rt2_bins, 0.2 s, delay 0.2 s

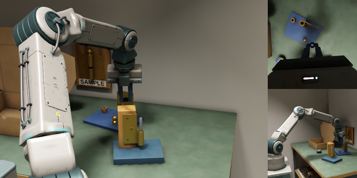R 685 140 982, 20 7 -98, 36 -93 0, 18. Base. Camera -394 -332 1494, 86 35 -38, 37 -93 -1

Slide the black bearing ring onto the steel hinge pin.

0 111 107 145 128 127 157 255 128 128 128
